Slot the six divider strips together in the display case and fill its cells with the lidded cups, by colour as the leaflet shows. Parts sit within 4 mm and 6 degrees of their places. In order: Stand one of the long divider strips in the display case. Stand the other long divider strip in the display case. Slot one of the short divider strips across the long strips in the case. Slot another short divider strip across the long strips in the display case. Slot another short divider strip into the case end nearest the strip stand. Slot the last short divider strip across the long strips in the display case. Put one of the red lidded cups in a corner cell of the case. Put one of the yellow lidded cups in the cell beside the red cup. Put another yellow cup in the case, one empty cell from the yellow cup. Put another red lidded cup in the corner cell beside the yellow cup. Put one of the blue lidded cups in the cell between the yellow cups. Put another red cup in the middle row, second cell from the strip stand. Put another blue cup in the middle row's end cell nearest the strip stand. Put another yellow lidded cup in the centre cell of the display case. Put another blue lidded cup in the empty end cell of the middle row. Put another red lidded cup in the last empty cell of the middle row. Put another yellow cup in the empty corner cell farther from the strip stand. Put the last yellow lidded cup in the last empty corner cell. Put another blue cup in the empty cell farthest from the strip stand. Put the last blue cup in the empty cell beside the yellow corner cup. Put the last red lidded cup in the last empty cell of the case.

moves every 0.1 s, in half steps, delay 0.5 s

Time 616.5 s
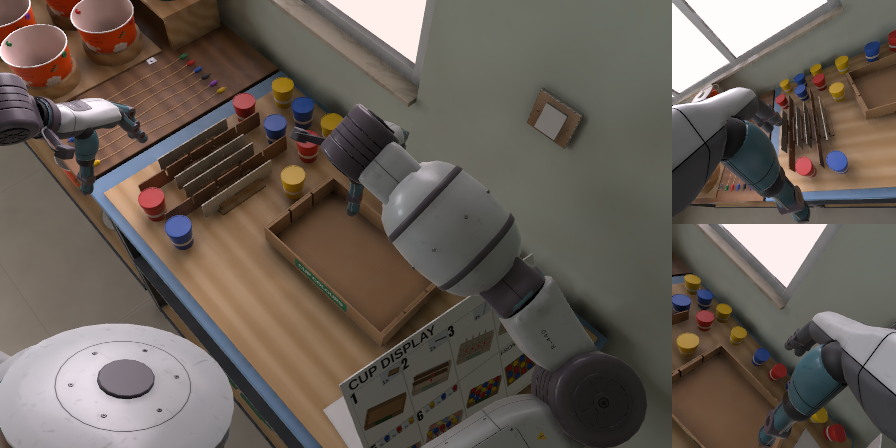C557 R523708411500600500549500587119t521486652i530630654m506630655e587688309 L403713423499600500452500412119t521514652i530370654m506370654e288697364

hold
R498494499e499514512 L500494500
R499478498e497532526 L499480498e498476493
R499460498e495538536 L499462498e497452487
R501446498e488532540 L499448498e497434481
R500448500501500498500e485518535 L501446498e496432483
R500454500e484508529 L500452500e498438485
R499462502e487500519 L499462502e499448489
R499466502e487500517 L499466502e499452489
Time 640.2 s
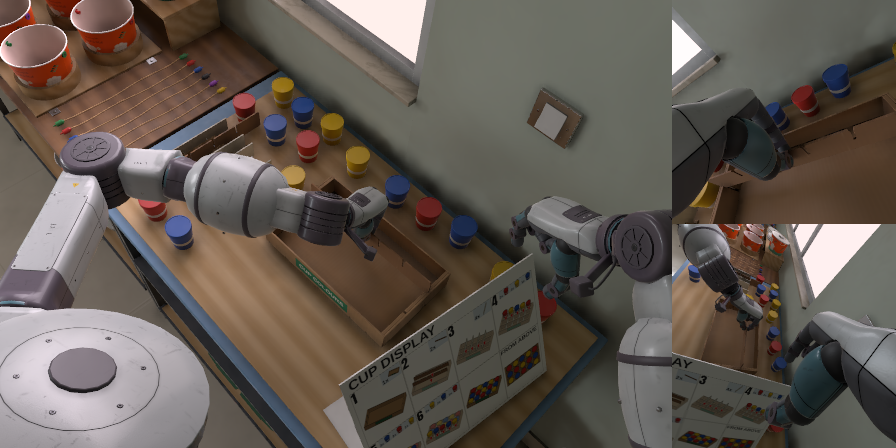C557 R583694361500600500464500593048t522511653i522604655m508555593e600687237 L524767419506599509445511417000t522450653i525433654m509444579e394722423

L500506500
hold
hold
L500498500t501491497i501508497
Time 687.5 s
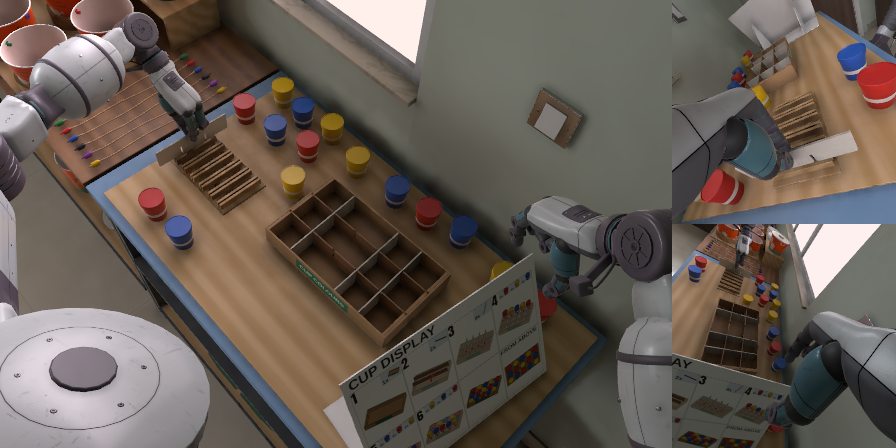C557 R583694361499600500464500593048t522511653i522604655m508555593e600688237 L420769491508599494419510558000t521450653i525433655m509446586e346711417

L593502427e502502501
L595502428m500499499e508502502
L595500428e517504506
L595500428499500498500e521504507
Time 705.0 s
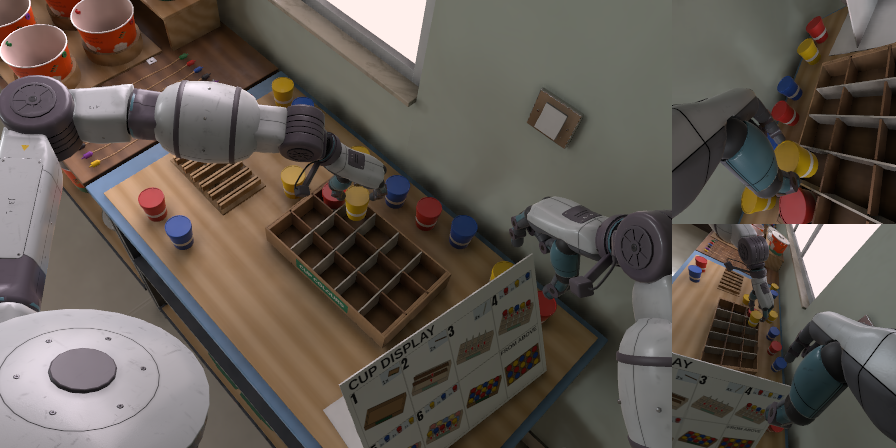C557 R583694361500600500464500593048t522511653i522604655m508555593e600688237 L520759436500598521400500501031t522479653i522409655m509445581e381688424

hold
hold
hold
L500502500t500498500i500502500
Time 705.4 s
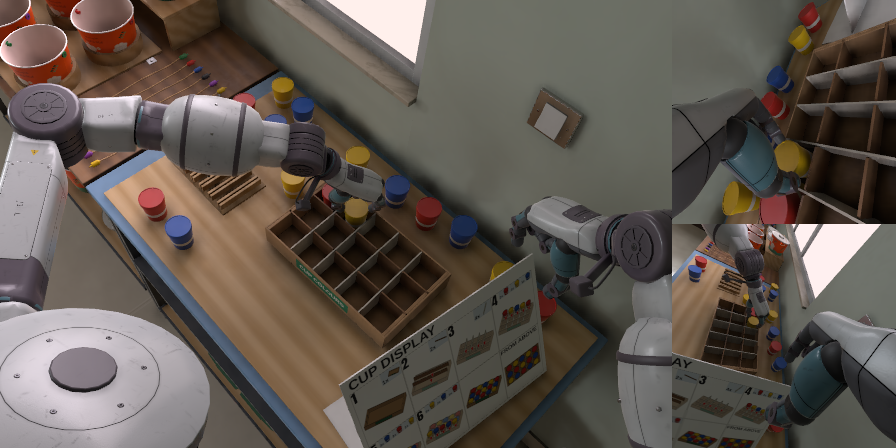C557 R583694361500600500464500593048t522511653i522604655m508555593e600688237 L520770437500598521400500501031t522479653i522409655m509445581e382693425

L500500500t501500500i500500501
L500498500t500501500i500499500
hold
Lt500501500i500499499
L500496500t500501500i500499500
L500478500t500505500i500495500m500500501
L500458506t500508500i500491500m500501506e499474498
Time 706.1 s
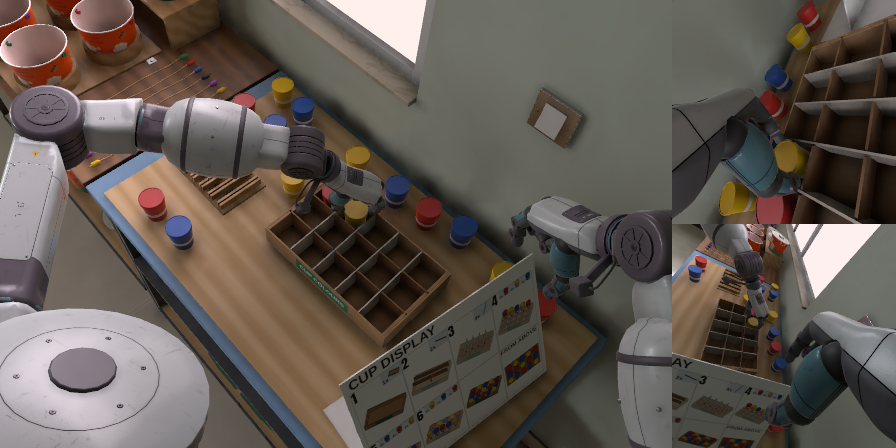C557 R583694361500600500464500593048t522511653i522604655m508555593e600688237 L520771436500598521400500501032t521479653i522408655m509445581e382694425

L501452535494500500500t500508500i500490500m500500507
L502462571490502499500t500504500m500500508
L502482598485502500500m500500506
L503494608485502500500
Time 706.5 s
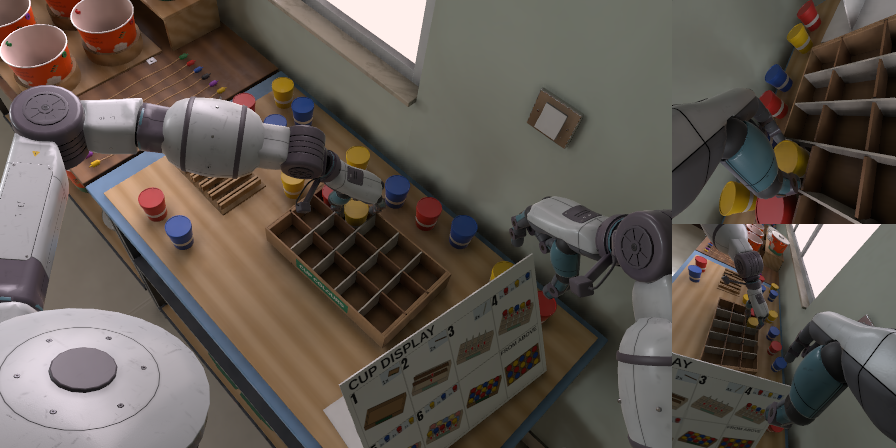C557 R583694361499600500464500593048t522511653i522604655m508555593e600688237 L520771437500598521400500501035t521481653i522406655m509445581e382694425

L505500609485502500500e538534504
L504502606485502500500e545530501
L504504596488502499500
L503506585490502499500
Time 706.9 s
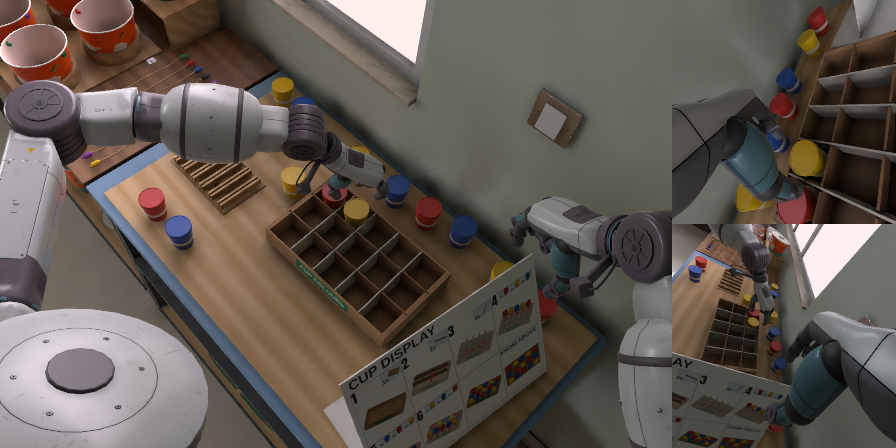C557 R583694360500600500464500593048t522511653i522604655m508555593e600687236 L520762443500598518400500502048t521489654i521396655m509446589e382691424

L503518561494502500500
L503522538496500501500
L502518517
hold
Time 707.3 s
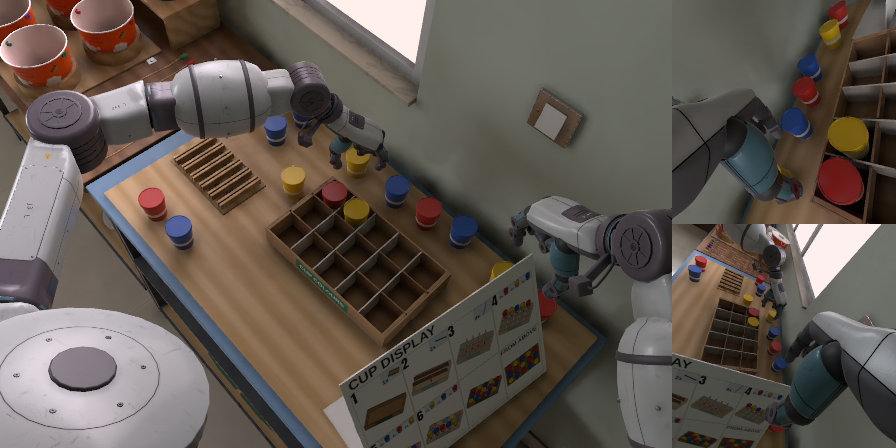C557 R583695361500600499464500593048t522511653i522604655m508555593e600688237 L521762464500600507400500503048t521489653i521395655m509446592e389698425

hold
L498498499
hold
L499510502t500497500i500502500
